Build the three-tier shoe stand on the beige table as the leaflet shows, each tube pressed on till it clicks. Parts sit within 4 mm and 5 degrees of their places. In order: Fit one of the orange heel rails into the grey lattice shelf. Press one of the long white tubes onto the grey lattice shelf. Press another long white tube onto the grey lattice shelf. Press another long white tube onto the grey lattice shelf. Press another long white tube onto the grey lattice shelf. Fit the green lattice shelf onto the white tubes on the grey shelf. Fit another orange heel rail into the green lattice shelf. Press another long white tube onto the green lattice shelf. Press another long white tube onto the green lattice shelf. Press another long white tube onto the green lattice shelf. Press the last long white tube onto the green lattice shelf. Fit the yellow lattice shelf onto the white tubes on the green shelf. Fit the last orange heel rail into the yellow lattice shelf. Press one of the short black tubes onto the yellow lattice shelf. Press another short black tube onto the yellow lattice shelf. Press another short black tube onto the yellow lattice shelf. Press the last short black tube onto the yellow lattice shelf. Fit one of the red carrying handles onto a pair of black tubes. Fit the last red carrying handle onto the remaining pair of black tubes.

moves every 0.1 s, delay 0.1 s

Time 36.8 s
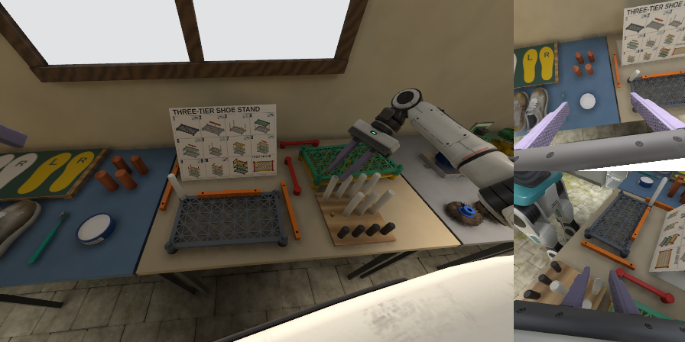C547 R563606343443577470454500589039e614562290 L384544304496591542600500509128e375501204 E485547

hold
R500515501
R500529501
R500533501500500501500
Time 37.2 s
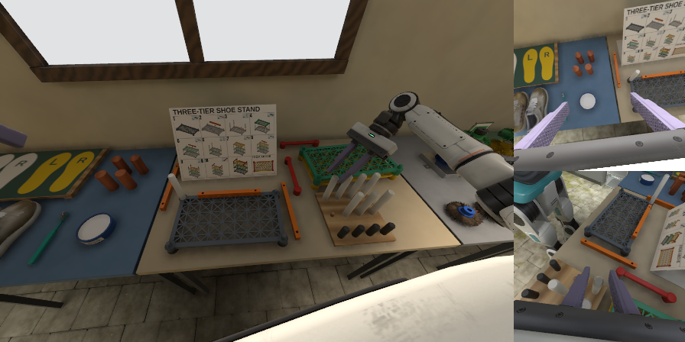C547 R563612343443577470454500589039e613564289 L384544304496591542600500509128e375501204 E485547

R501529501
R500517501
hold
hold
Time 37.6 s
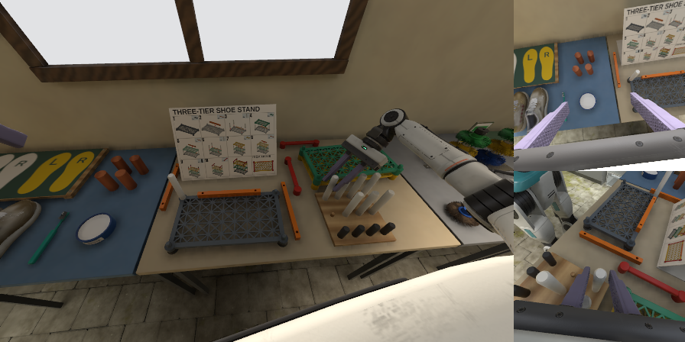C547 R563620344443576470454500589039e612567289 L384544304496591542600500509128e375501204 E485547

hold
hold
R500500500500500500460
hold
hold
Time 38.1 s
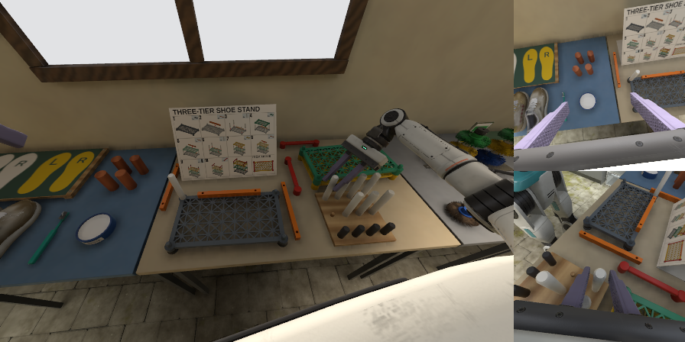C547 R563620344443576470454500589036e612567289 L384544304496591542600500509128e375501204 E485547

hold
hold
hold
R500498500
R499485500
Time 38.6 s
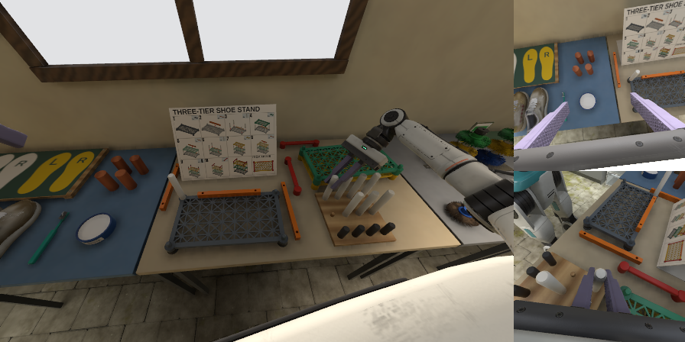C547 R563620344443576470454500589020e612567289 L384544304496591542600500509128e375501204 E485547

R497470499e506488500
R486462495e507487499
R473462490500500500500
R461470486500501500500
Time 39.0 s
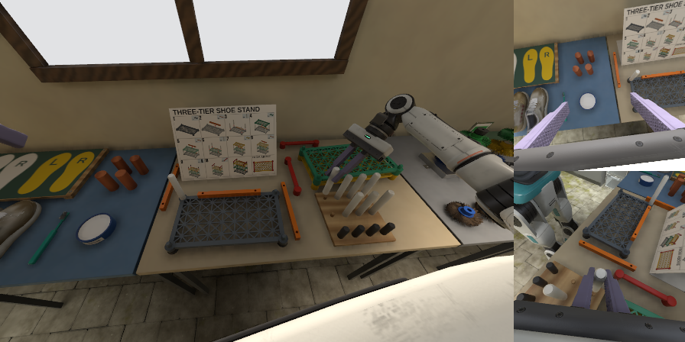C547 R557605342443577471454500589020e614562289 L384544304496591542600500509128e375501204 E485547

R453481484
R449490483499501501500
R448496483499502501500
R449500482500502501500
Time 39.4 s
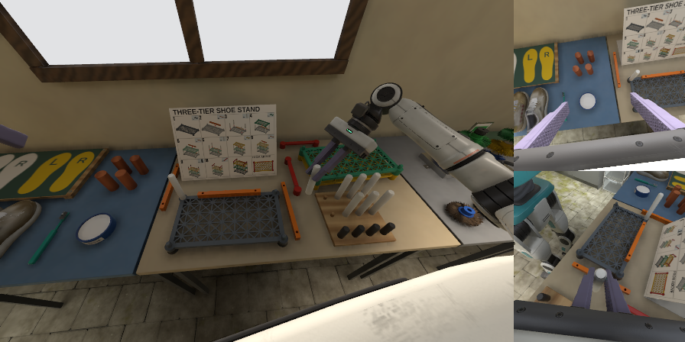C547 R535600334443577472456500590020e612565290 L384544304496591542600500509128e375501204 E485547

R449502482500502501500
R449503483e484510509
R448503483500501501500
R448504483500502501500
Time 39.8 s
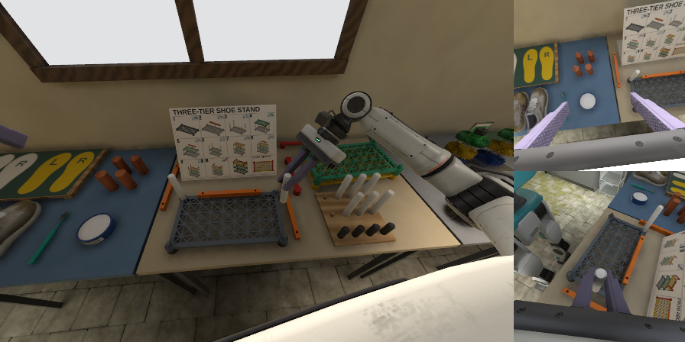C547 R512601326442577473458500591020e604570294 L384544304496591542600500509128e375501204 E485547

R449504483500502500500
R449503483500502500500
R449503483
R449503483500502501500
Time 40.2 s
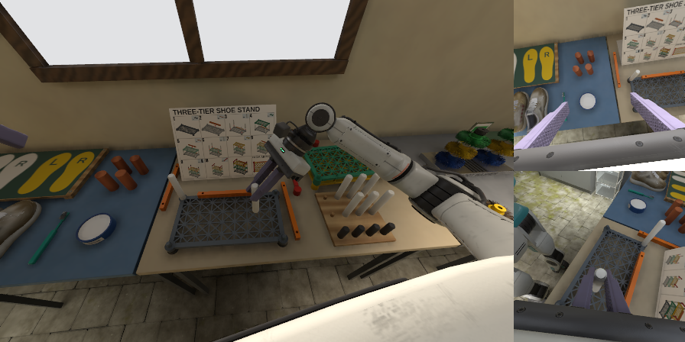C547 R490603318441577474460500592020e591576300 L384544304496591542600500510128e375501204 E485547

R449503483
R449503482500502500500
R449503483500502500500
R449503483501502501500
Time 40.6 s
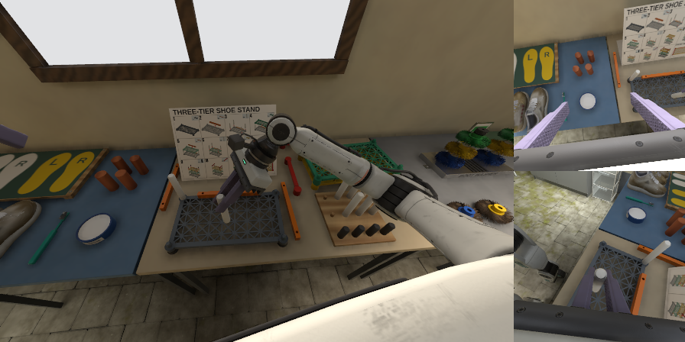C547 R470604311441577475462501593020e578578303 L384544304496591542600500510128e375501204 E485547

R450504483
R451504483500502500500
R452505484500502500500
R453506484
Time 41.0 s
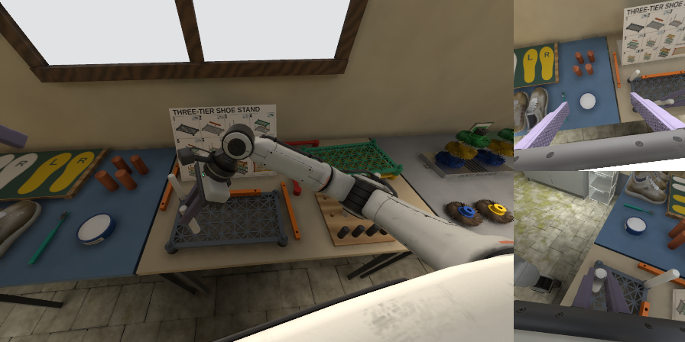C547 R445606302440577477465500594020e554580304 L384544304496591542600500510128e375501204 E485547

R456507485501502501500
R464509488
R474510492500501500500
R487506496
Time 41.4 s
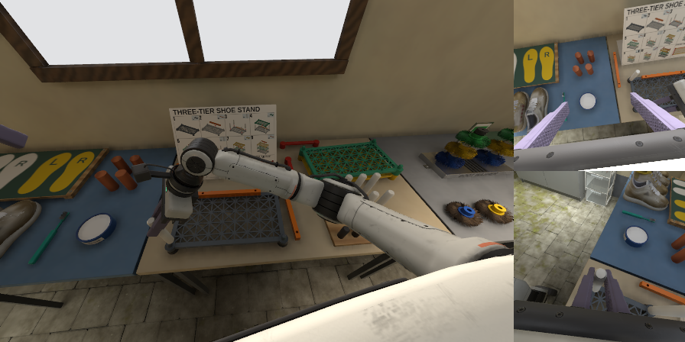C547 R428610296440577479466500594020e540580301 L384544304496591542600500510128e375501204 E485547

hold
hold
hold
R501503500
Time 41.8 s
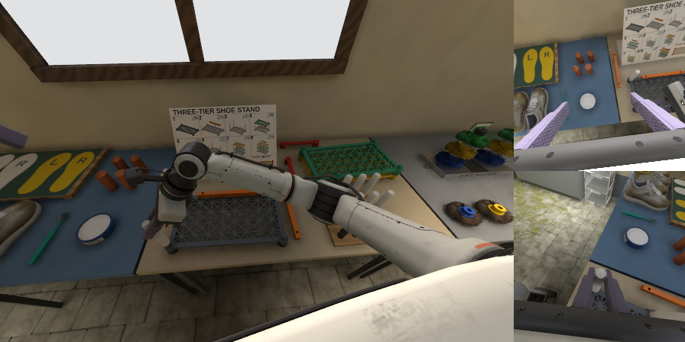C547 R428610296439577479467500594020e540580301 L384544304496591542600500509128e375501204 E485547

R502505500
R502509501
R501512500
R500517500
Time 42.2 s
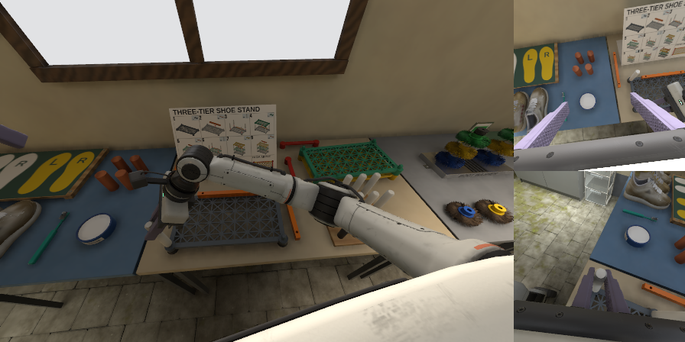C547 R428613296439577479467500594020e541581300 L384544304496591542600500509128e375501204 E485547

R500521500
R500520500
R500525500
R500526500
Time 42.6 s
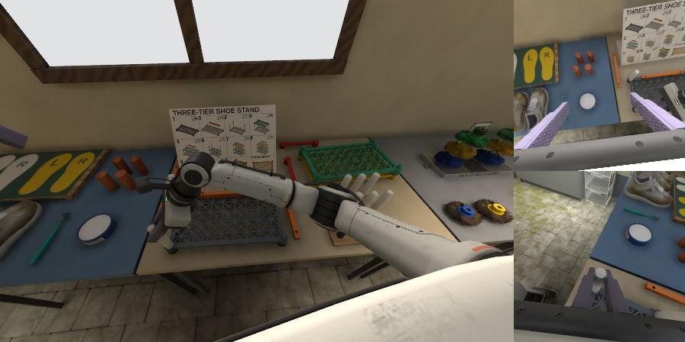C547 R427617296438576478466500594021e540583300 L384544304496591542600500509128e374501204 E485547

R501524501
R501511501
R501498501
R501495500
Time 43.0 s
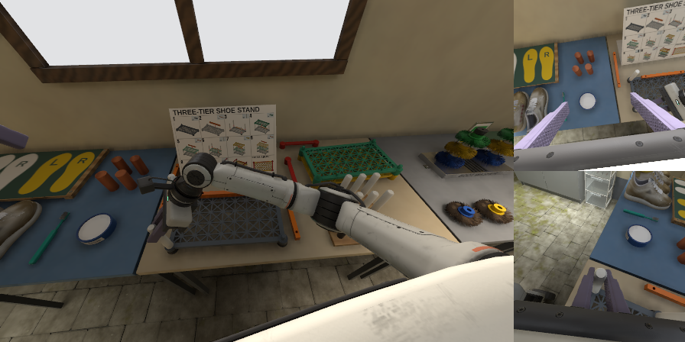C547 R428617296438575478466500594020e542584299 L384544304496591542600500509128e375501204 E485547

hold
hold
hold
hold
hold
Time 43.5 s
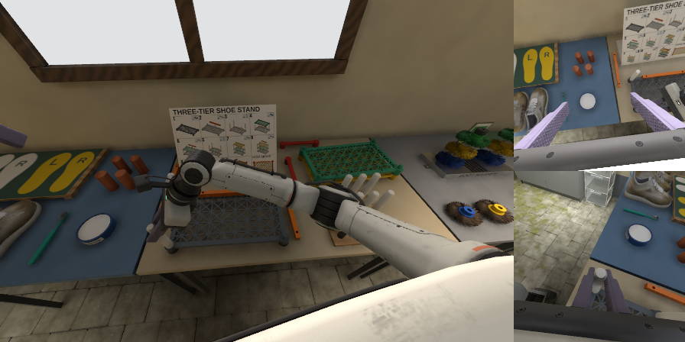C547 R428616296439576478467500594020e541583299 L384544304496591542600500509128e375501204 E485547

R501502501501500499519
R500506501
hold
hold
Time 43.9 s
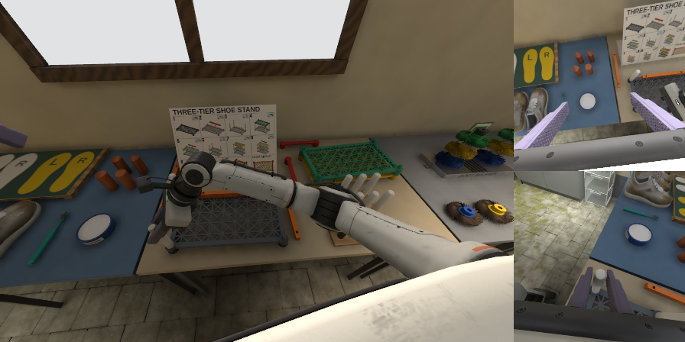C547 R428617296439576478467500594039e541583299 L384544304496591542600500509128e375501204 E485547

hold
hold
hold
R503486500
R508471501
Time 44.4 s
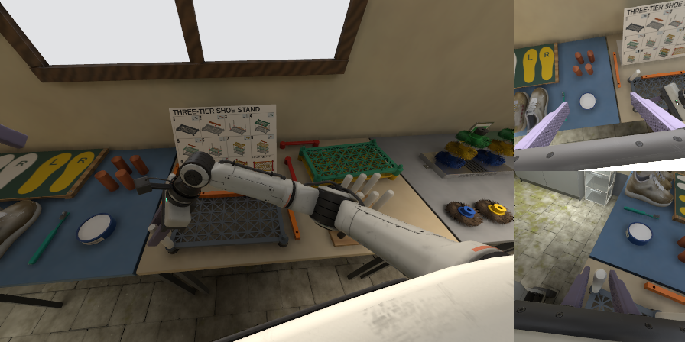C547 R428617296439577478467500594039e541582300 L384544304496591542600500509128e375501204 E485547

R520466504500499499500
R533469506500498499500e523487515
R543476508500498499500
R548484510500497498500
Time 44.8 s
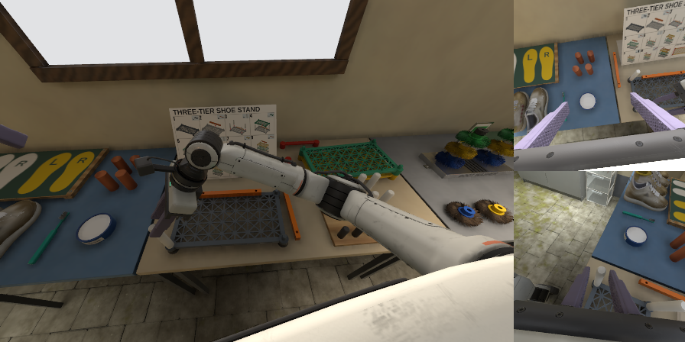C547 R439602298440577478465499594039e551577305 L384544304496591542600500509128e375501204 E485547

R550492509500497498500
R551497509501497498500
R553500510500497498500
R553501510500497498500
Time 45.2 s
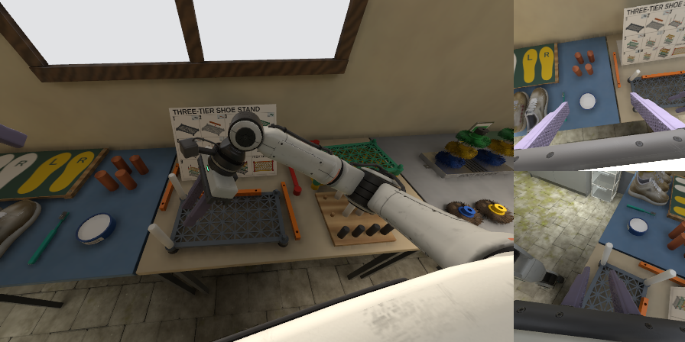C547 R461598302443579477462499592039e570576306 L384544304496591542600500509128e375501204 E485547

R552503509500497498500
R552503509500496498500
R552503510500496498500
R552503510501497498500
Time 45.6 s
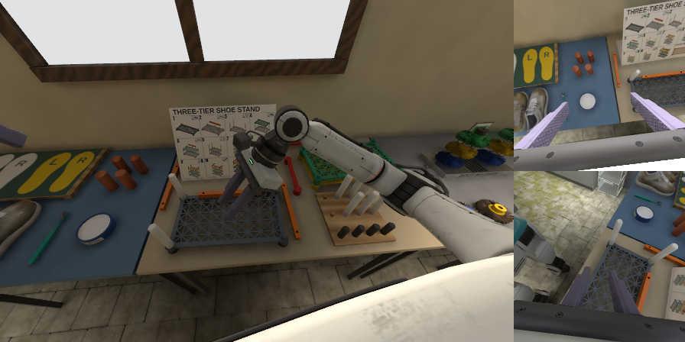C547 R484599307446580475457500590039e589574301 L384544304496591542600500509128e375501204 E485547

R552503510501497498500
R552502510501497498500
R552503510500497498500
R551503510500497498500
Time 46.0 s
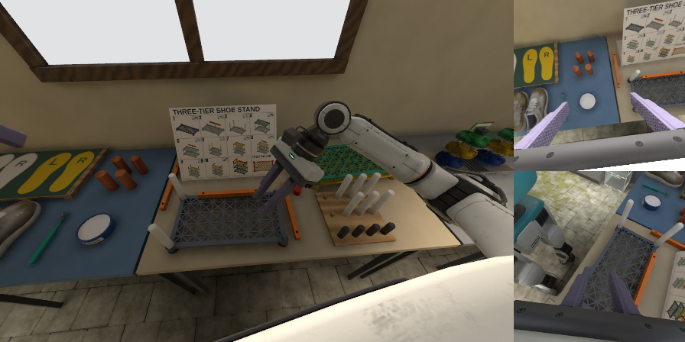C547 R508600312449582474454499589039e606569293 L384544304496591542600500509128e375501204 E485547

R551502510501497498500
R552502509501497497500
R552503509
R551503510500498498500
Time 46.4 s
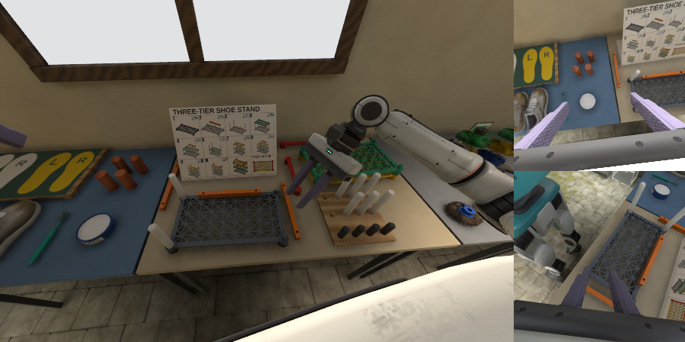C547 R528601316452584473450499587039e615564287 L384544304496591542600500509128e375501204 E485547

R551502510501497498500
R551502510501497498500
R550504509501497498500
R549504509501497498500
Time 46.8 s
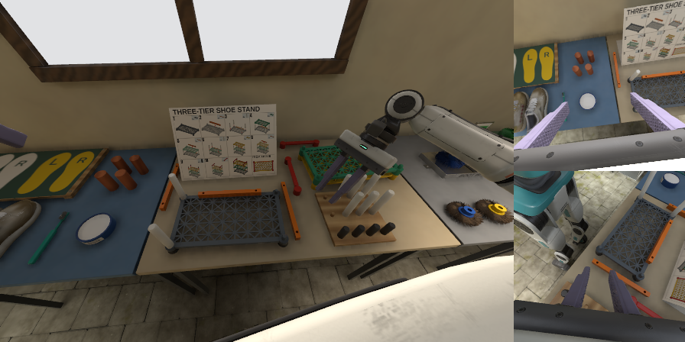C547 R553602321455585472447500585039e626554277 L384544304496591542600500509128e375501204 E485547

R548505509501497498500
R544506509501498498500
R535508507501498498500
R526509505
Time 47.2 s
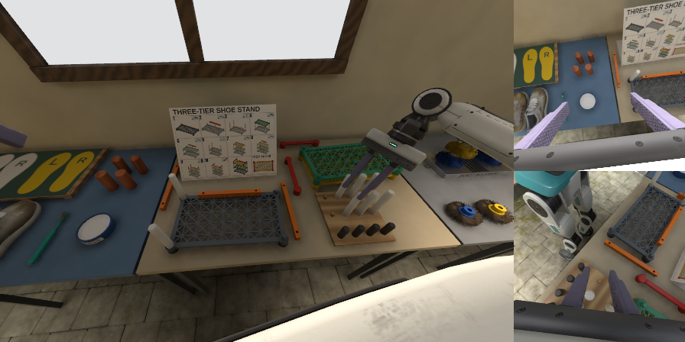C547 R574605325458586472444499583039e628550274 L384544304496591542600500509128e375501204 E485547

R514507502500499499500
hold
hold
hold
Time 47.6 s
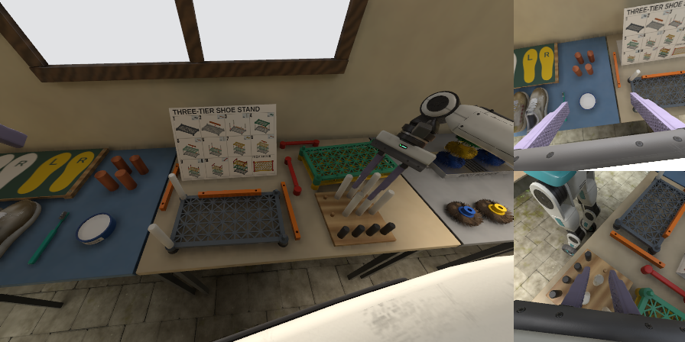C547 R579607326459587471442500582039e629550273 L384544304496591542600500509128e375501204 E485547

hold
R499514501
R499528501e498505502
R499532501
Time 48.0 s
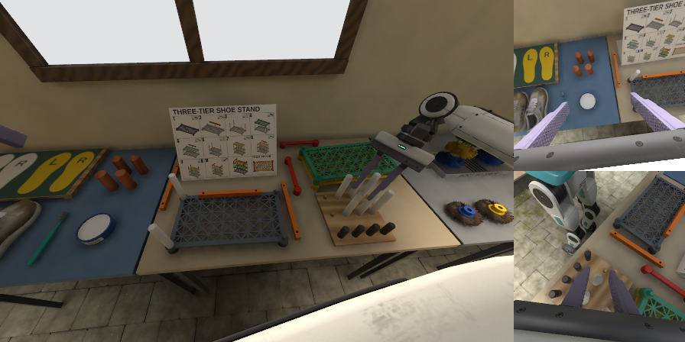C547 R579609326459587472443500582039e628551274 L384544304496591542600500509128e375501204 E485547

R500528501
R500517500
hold
R500500500
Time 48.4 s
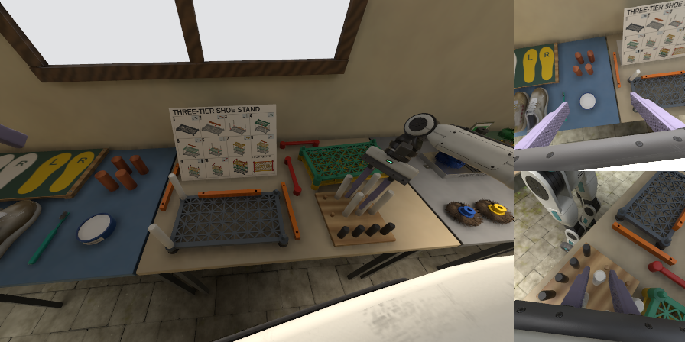C547 R578621326459587471442500582039e627554274 L384544304496591542600500509128e375501204 E485547

hold
R500500500500500500460
hold
hold
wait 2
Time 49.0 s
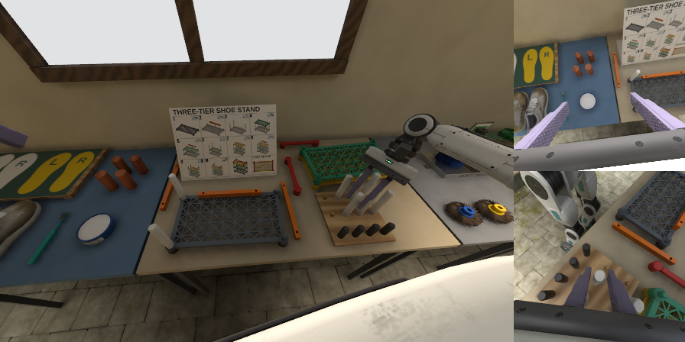C547 R578621326459587471442500582021e627554274 L384544304496591542600500509128e375501204 E485547

hold
R500498500
R499487500
R496476501
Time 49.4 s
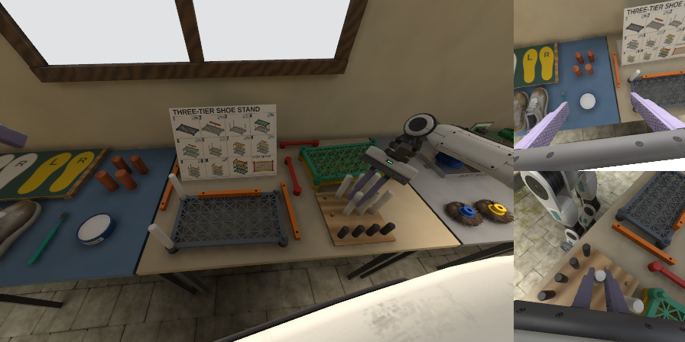C547 R578620326459587471442500582020e627554274 L384544304496591542600500509128e375501204 E485547

R483473506
R468476511
R459483514
R456490515
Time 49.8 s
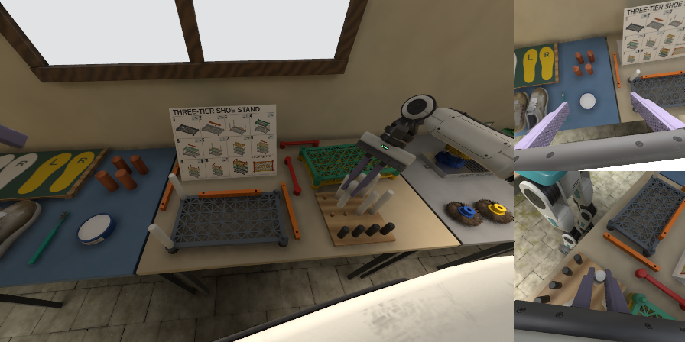C547 R568609330459587471442500582020e625555278 L384544304496591542600500509128e375501204 E485547

R454495516500501500500
R454498516
R454500515
R454501516
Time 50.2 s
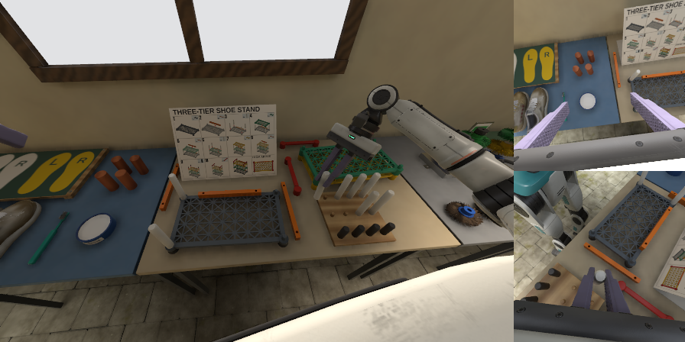C547 R548607336459587471443500582020e613563290 L384544304496591542600500510128e375501204 E485547

R455502516
R456502515
R458503514
R461505513500501500500
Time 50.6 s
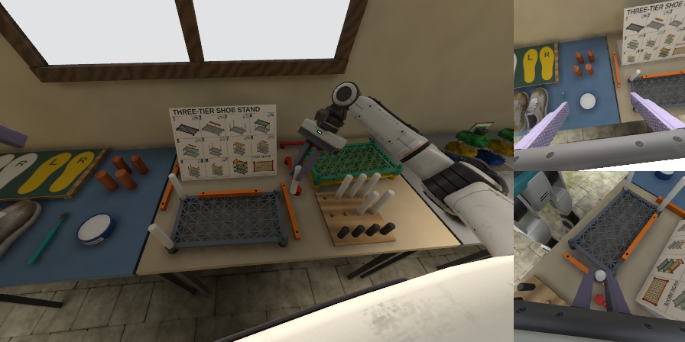C547 R526608343459587471443501582020e594567303 L384544304496591542600500510128e375501204 E485547

R469507511
R478508508
R489505504
hold
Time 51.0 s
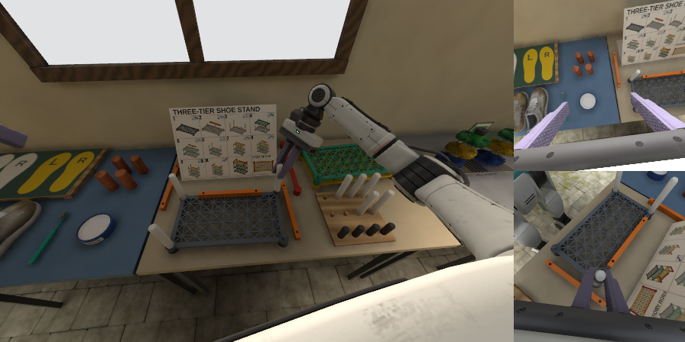C547 R516611347459587471443501582020e585568306 L384544304496591542600500509128e375501204 E485547

hold
hold
R501503500
R501505500
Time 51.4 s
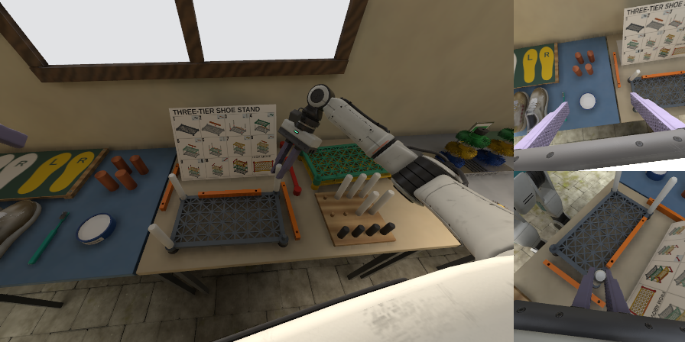C547 R516611347459587471444501583020e586568306 L384544304496591542600500509128e375501204 E485547

R501509500
R501512500
R500517499
R500519500e503504496
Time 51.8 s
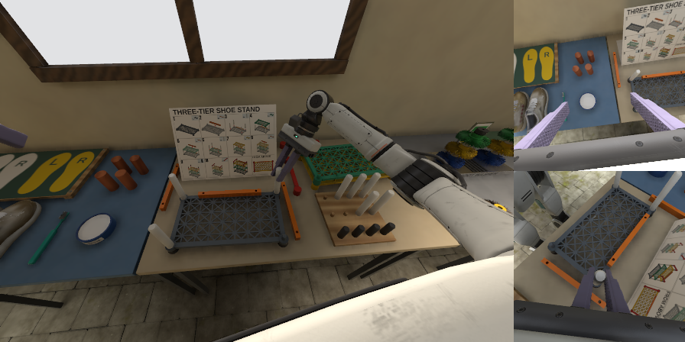C547 R516615347459587471444501583020e586570305 L384544304496591542600500509128e375501204 E485547

R500518500
R500522500
R500524500
R500521500
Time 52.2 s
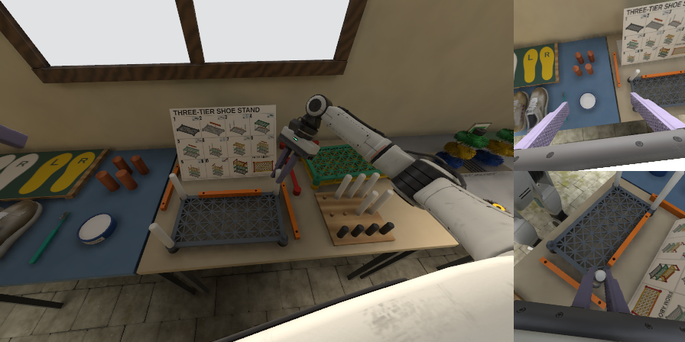C546 R516617348458586471443500582020e586570307 L384544304496590542600500509128e375501205 E485547

R500510500
R500499500
R500496500
hold
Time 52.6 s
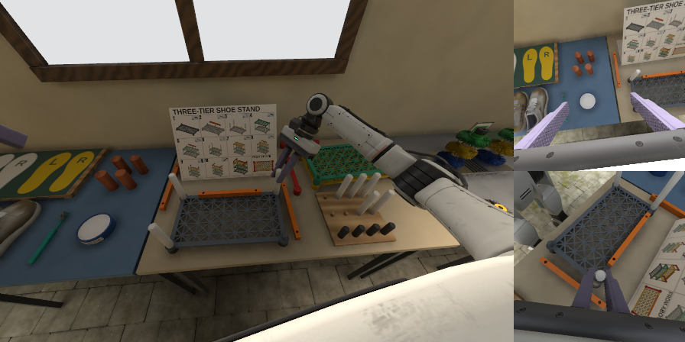C547 R516616347459586471443500582020e586570305 L384544304496591542600500509128e375501203 E485547

R500497499
hold
hold
R500503500500500500519
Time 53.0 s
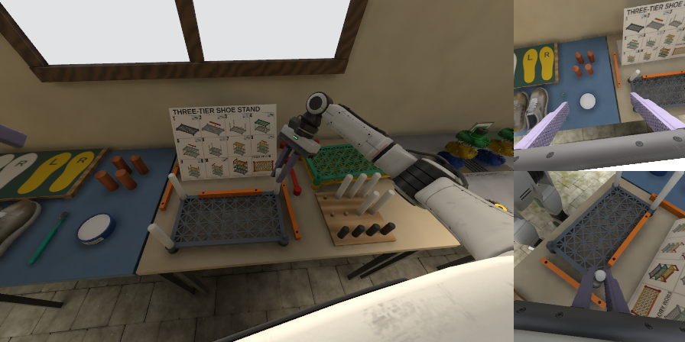C547 R516616347459587472443500582020e586569305 L384544304496591542600500509128e375501204 E485547

R500506500
hold
hold
hold
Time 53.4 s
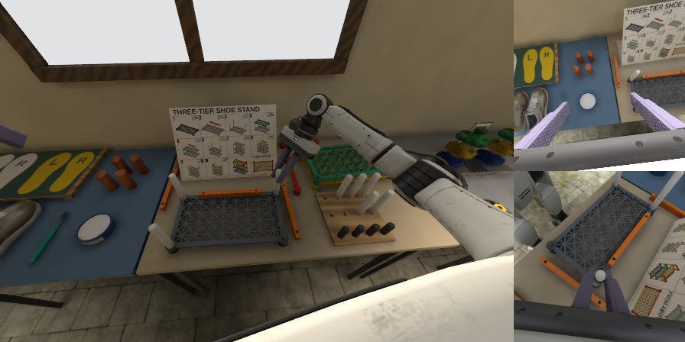C547 R516617347459587472443500582030e586570305 L384544304496591542600500509128e375501204 E485547

R500501500
hold
hold
R501487500
R503472500
